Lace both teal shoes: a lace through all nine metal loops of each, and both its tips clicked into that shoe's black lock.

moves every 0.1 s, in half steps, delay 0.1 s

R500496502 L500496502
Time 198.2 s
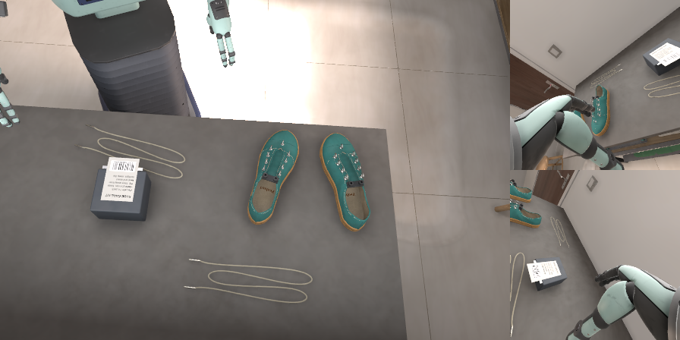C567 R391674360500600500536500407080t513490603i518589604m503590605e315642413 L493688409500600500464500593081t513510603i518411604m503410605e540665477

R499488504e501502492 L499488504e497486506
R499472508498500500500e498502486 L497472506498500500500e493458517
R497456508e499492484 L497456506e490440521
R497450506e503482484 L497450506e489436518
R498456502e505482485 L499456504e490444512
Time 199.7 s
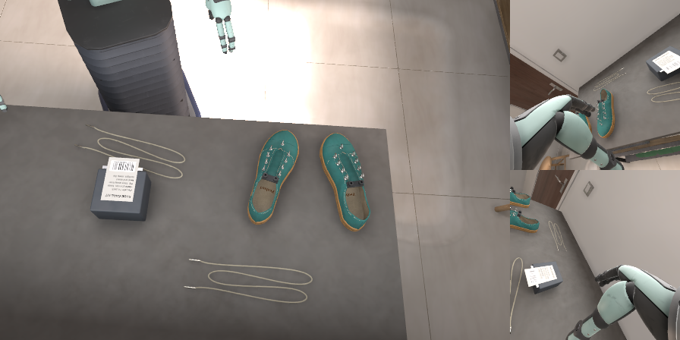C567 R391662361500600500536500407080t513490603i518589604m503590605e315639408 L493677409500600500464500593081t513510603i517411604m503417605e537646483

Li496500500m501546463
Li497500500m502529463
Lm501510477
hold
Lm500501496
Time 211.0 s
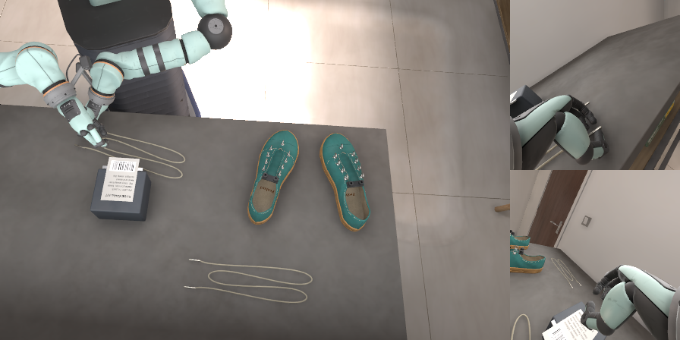C567 R431703354544588482533465412007t515525591i515553592m505537562e332693391 L400754390471595510530500595006t515474590i515446591m505464562e488706437

hold
hold
hold
Lt500496500i500504500
Li500505500
Lt500496500
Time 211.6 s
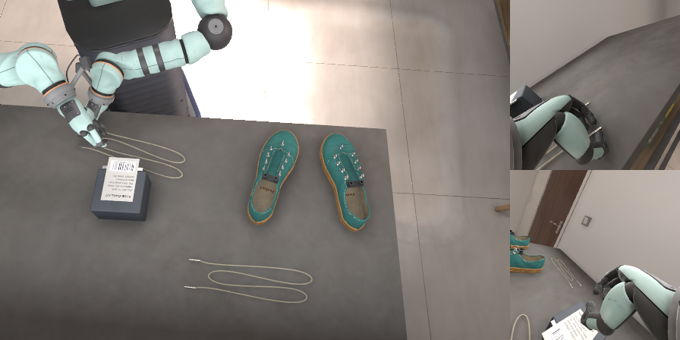C567 R431703354544588482533465412007t515525591i515553592m505537562e332693391 L400754390471595510530500595004t515473591i515448592m505464562e489706437

Li501505500
Lt500498500i501505500
Lt500497500i501505500
Li500505500
Lt500496500
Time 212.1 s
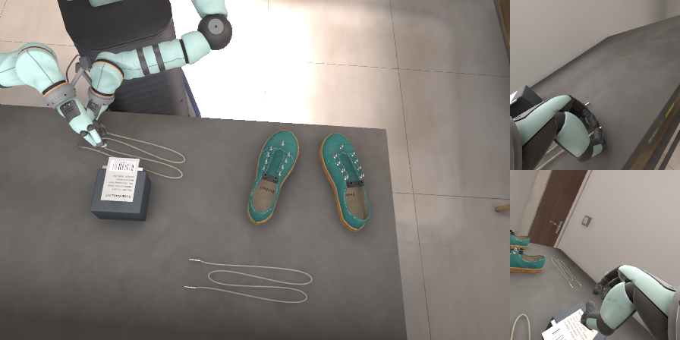C567 R431703354544588482533465412007t515525591i515553592m505537562e332693391 L400754390471595510530500595000t515469591i516455592m505464562e489706437

Lt500500499i500501499
Lt500498498i501503498m500500498
L500500502m500500497
hold
L502498502m500500497
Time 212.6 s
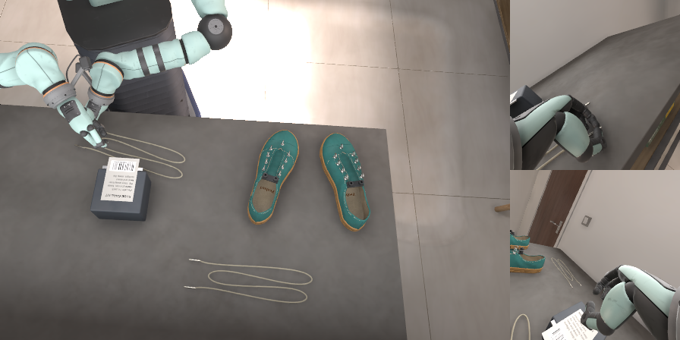C567 R431703354544588482533465412007t515525591i515553592m505537562e332693391 L400754390471595510530500595000t515469590i516457592m505464560e488706437

hold
hold
R502494502 L502490502
R500492502500498502500 L502482502
L500478502
R501496504500500500500 L499476504498500500500
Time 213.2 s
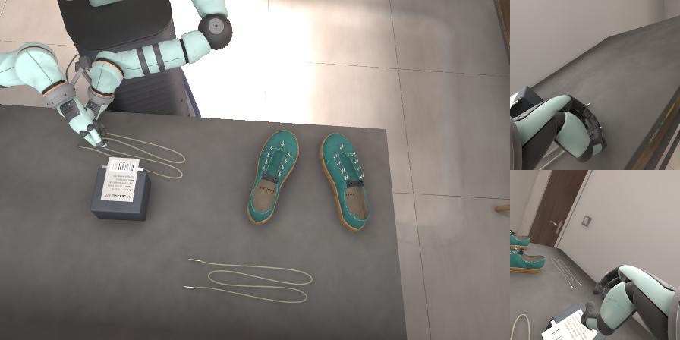C567 R430703354543588482534466413007t515525591i515553592m505537562e332693391 L400752390471595510530500595000t515469590i516457592m505464558e489705436

L501470504492494501500
L504464503484486499500
L506458503480480497500
L508454499476478498500
L511454494474478498500
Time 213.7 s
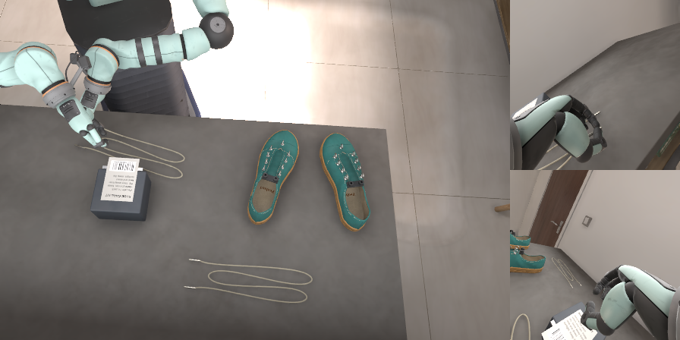C567 R431703354544588482534466412007t515525591i515553592m505537562e332693391 L401743389472596494519511597000t515469590i516457592m505464558e489705436

L516458489474476498500
L521462485474476498500t500497499m500500499
L523466482474476498500i500503498e496504501
L528470476474476498500t500496498m500499498
L533472473474476498500t501496498
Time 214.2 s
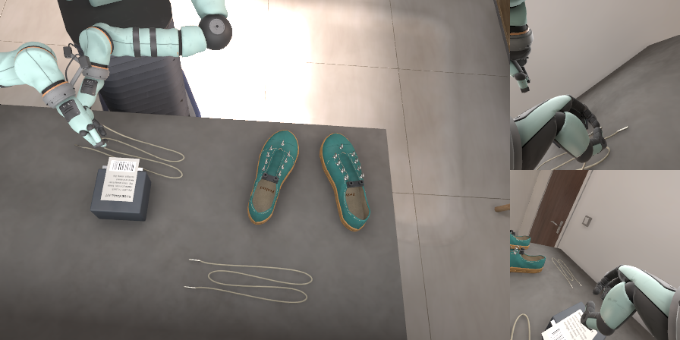C567 R431703354544588482534466412007t515525591i515553592m505537562e332693391 L406733384478591466498535594000t515468590i516457592m505464557e488707437

L533474473474476498500
L533474473474476496500
L533474473474476496500e494506501
L531476473474478498500e494504499
L528478476478480498500e494504499
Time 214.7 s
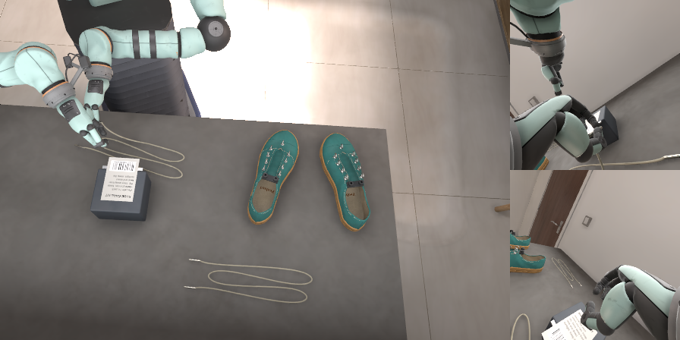C567 R431703354544588482534466412007t515525591i515553592m505537562e332693391 L415726374491581441480556580000t515469590i516457592m505463556e487710438

L523482482482484499500
L514488490488490498500
Lt500497499i500502499
Lm500500501
hold
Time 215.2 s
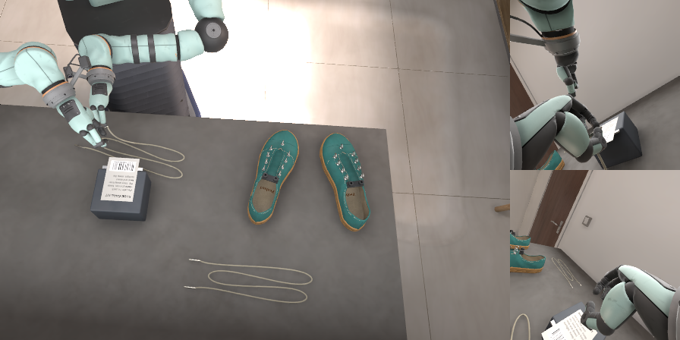C567 R431703354544588482534466412007t515525591i515553592m505537562e332693391 L419723370498574432473565571000t515469590i516457592m505463556e486711438

hold
hold
B500504498
B500510494
B501517490
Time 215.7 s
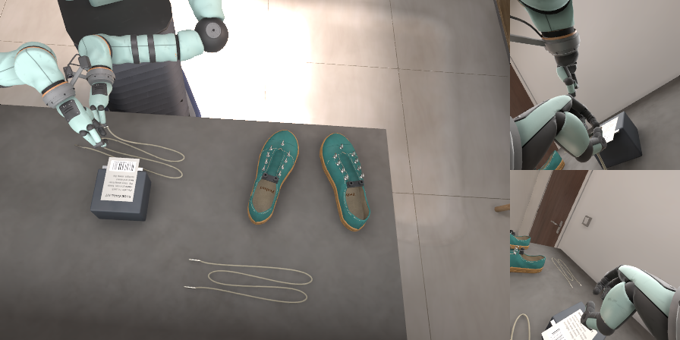C567 R430703354544588482533466412007t515525591i515553592m505537562e333693392 L419723371498574432474565572000t515468591i516456592m505463556e487711438

B502524486
B502530481
L504496503 B502536478
B502543474
B503548471
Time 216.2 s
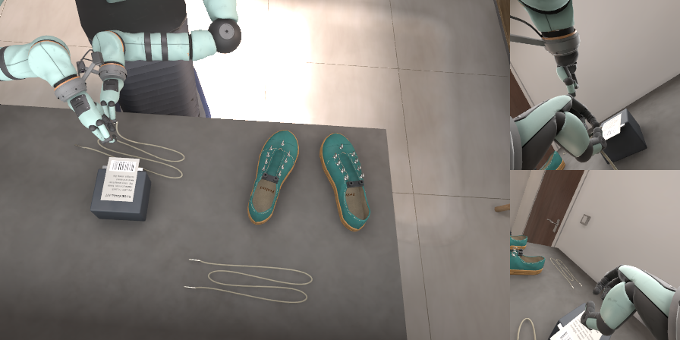C567 R436703357542588480528466410007t515525591i515553592m505537562e340693400 L426723374494574433478565573000t515468591i516456592m505463556e496711438

B504553468
B504558465
B504561463
B505564461
B505567459
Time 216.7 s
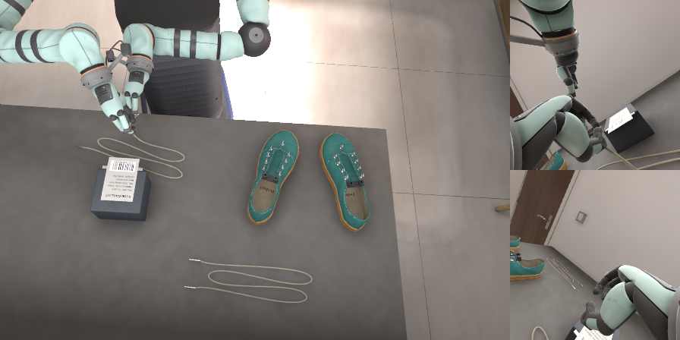C567 R446703363539588474517466408007t515525591i515553592m505537562e357693418 L439723381485574434487565575000t515468591i516456592m505463556e517711435

B505569458
B506571457
B506571457
B505571458
B505570458
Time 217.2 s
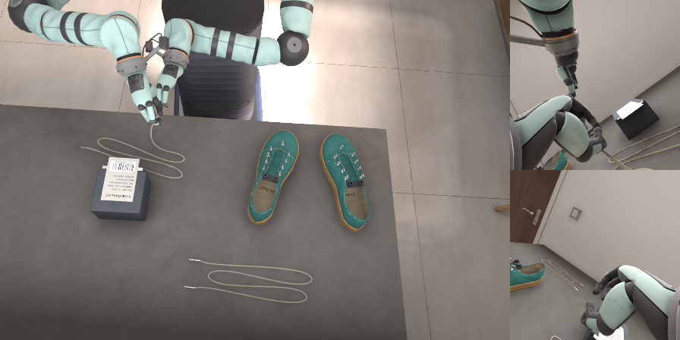C567 R463703368534588468500466406007t515525591i515553592m505537562e387693440 L458723387474574438501565576000t515468591i516456592m505463556e547711425

B505568458
B505566460
B505564462
B505560464
B504556466
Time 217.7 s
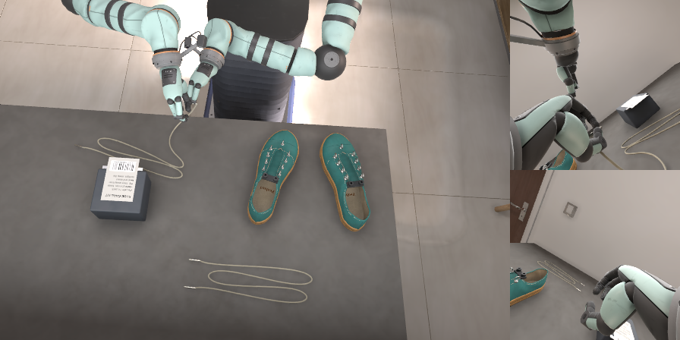C567 R477703370529588463485466407007t515525591i515553592m505537562e413693452 L476723390464574442512565575000t515468591i516456592m505463556e569711414

B503551469
B503546472
B503540476
B502534480
B501527483
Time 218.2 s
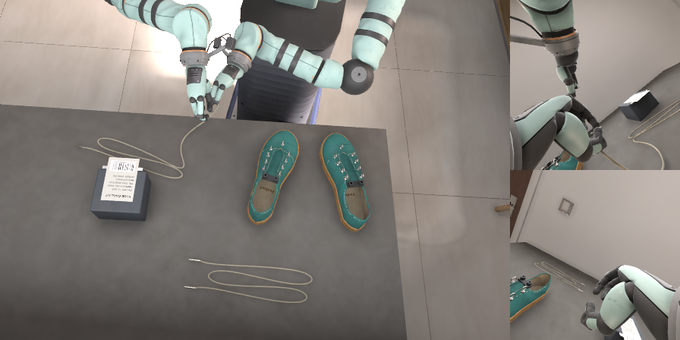C567 R488703370524588460476466409007t515525591i515553592m505537562e431693459 L489723390458574447520565573000t515468591i516456592m505463556e583711404

B501521487
B501514492
B500507496
hold
hold
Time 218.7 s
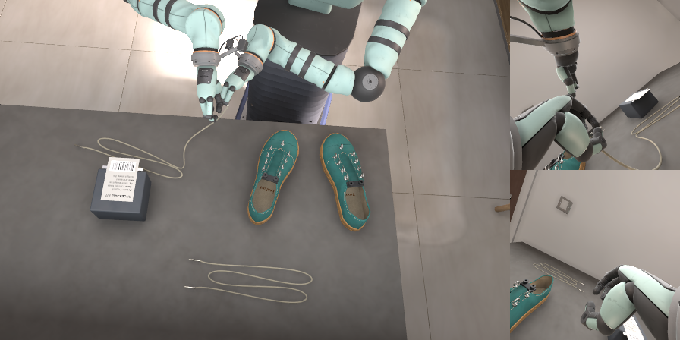C567 R491703370523588459472466410007t515525591i515553592m505537562e437693460 L493723390456574448523565573000t515468591i516456592m505463556e586711402

hold
hold
hold
L512490502500514502500
L518484503500530502500
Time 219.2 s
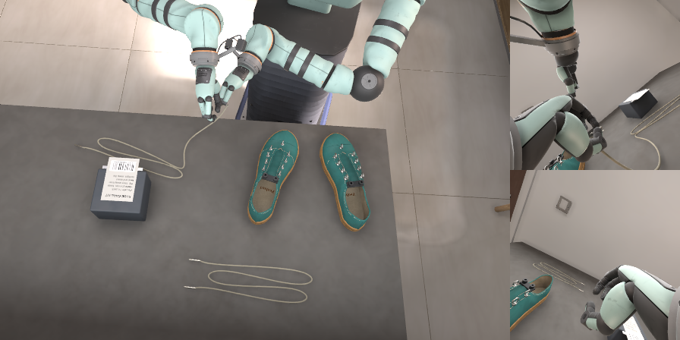C567 R491703370523588459472466410007t515525591i515553592m505537562e437693460 L492723390456574449524565572000t515468591i516456592m505463556e588709400

L520482503500536502500
L519480505500536502500e555440461
L519480505500536502500e555438465
L520482503500536500500i501503498e556442471
L520482503502538500500e557442477
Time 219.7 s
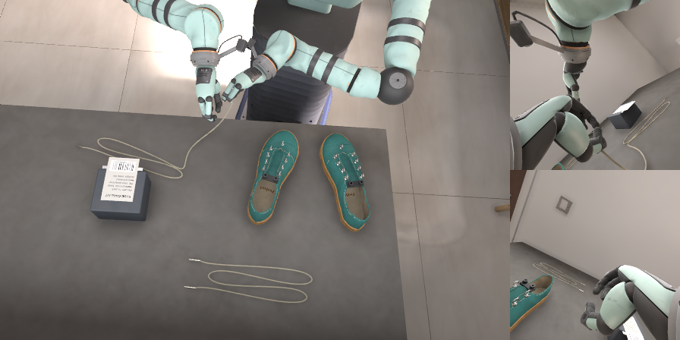C567 R491703370523588459472466410007t515525591i515553592m505537562e436693460 L497718391440572465545566560000t515468591i516456592m505463556e603695390

R504494503498498500500 L518480503502538502500t501496498i501504498m500500499e553448485
R508490512490490498500 L517480505500536502500e551454488
R511486520482480499500 L519480505500536502500e544460493
R512484524478476498500 L517482505502538502500
R514482525476474498500 L518480503500538502500
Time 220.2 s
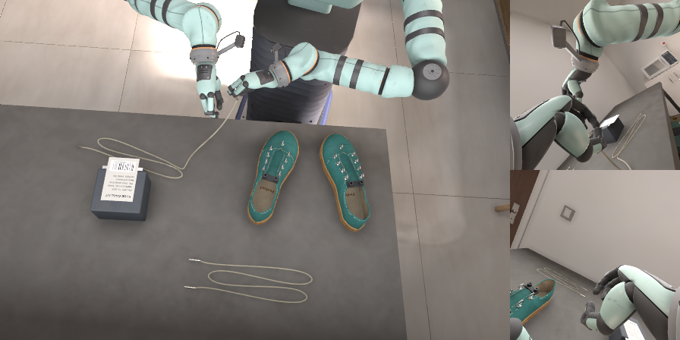C567 R492701373528584454481457411007t515525591i515553592m505537562e434695466 L501714393431571487561567542000t515468591i516457592m505463556e616683388

R514482525474472496500 L518482503500538502500
R514482525474472496500 L518482503502538502500
R514482525474474498500 L518482503500538500500
R514484523476474496500 L516480503500538502500
R514484523476472496500 L516480503500536502500
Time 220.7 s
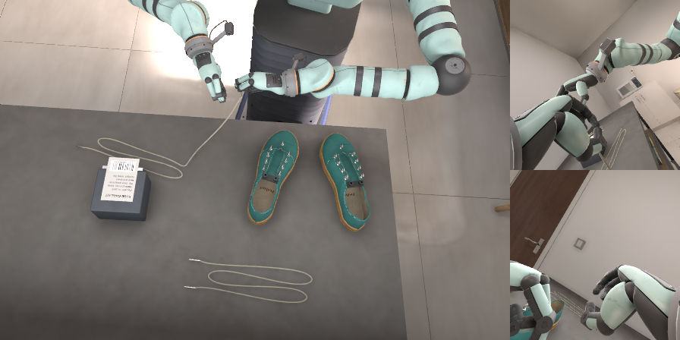C567 R496696379543571444501438422007t515525591i515553592m505537562e430698477 L505709394430571511571568518000t515468591i516457592m505463556e624682388

R514484523474472496500 L516482503500536502500
R514482523474474496500 L515482505500538502500
R514482523476474498500 L517480505499536504500
R514484523476472498500 L519478505498532510500
R514482523476472496500 L521478508497528518500e497544508
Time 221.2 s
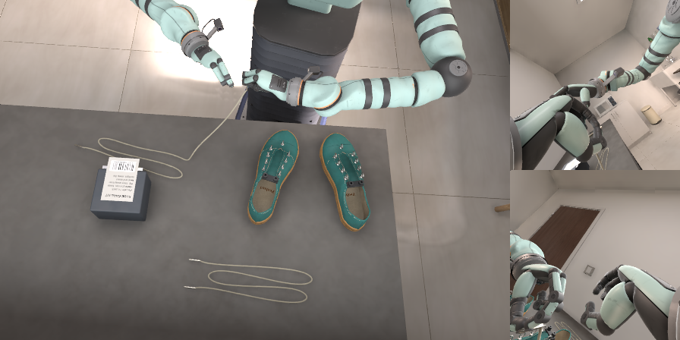C567 R500692384558558442516423439007t515525591i515553592m505537562e428695482 L509705395435569532572569495000t515468590i516457592m505463556e625684389

R514482523476472496500 L523478508494524525500
R514482523474472496500 L525478508493518529500
R514482523476474496500 L525478508493516531500
R515482521476474498500 L523478508492516533500
R515482521476472498500 L523478510492516533500
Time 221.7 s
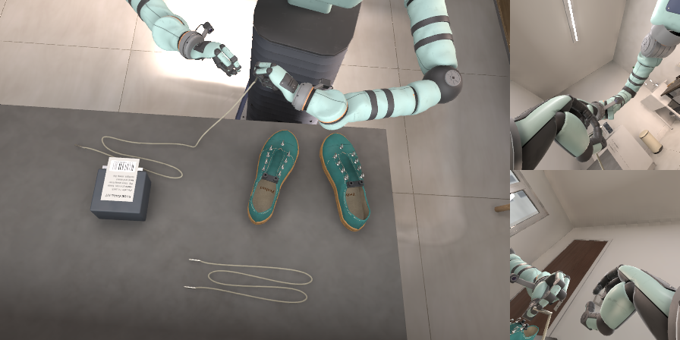C567 R504687390575541448526410466007t515525591i515553592m505537562e427686481 L515699397428554542548584475000t515468590i516457592m505463556e626698392

R514482523476472496500 L523478508493516531500
R517484521476472496500 L523480508493516531500
R517484517476472498500 L521480508493516531500
R520486514474474498500 L521478510493516531500
R523492510476474496500 L523478510493516531500
